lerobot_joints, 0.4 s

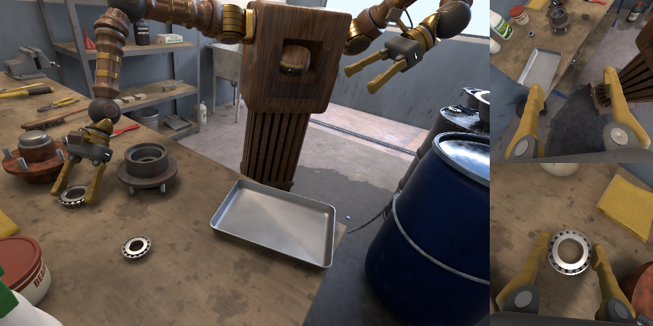R joints 119 66 6 83 -15 14 146, 501 -634 21, 68 -26 -68, -36 -93 -1, 69. L joints 145 21 28 106 24 -44 84, 437 39 302, -7 -75 -66, -100 4 7, 100. Torso joints 491. Camera 987 -359 427, -81 20 -55, 17 98 10
{"right_j1.pos": 118.9, "right_j2.pos": 65.7, "right_j3.pos": 5.6, "right_j4.pos": 82.8, "right_j5.pos": -15.2, "right_j6.pos": 13.8, "right_j7.pos": 146.1, "right_grip.pos": 69, "left_j1.pos": 145.4, "left_j2.pos": 21.3, "left_j3.pos": 27.7, "left_j4.pos": 106.1, "left_j5.pos": 24.0, "left_j6.pos": -44.0, "left_j7.pos": 84.1, "left_grip.pos": 100, "t1.pos": 491.2}

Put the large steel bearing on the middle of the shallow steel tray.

{"right_j1.pos": 129.2, "right_j2.pos": 62.4, "right_j3.pos": -3.9, "right_j4.pos": 87.0, "right_j5.pos": -11.1, "right_j6.pos": 13.8, "right_j7.pos": 144.9, "right_grip.pos": 66, "left_j1.pos": 145.5, "left_j2.pos": 21.3, "left_j3.pos": 27.6, "left_j4.pos": 106.2, "left_j5.pos": 24.0, "left_j6.pos": -44.0, "left_j7.pos": 84.0, "left_grip.pos": 100, "t1.pos": 491.2}
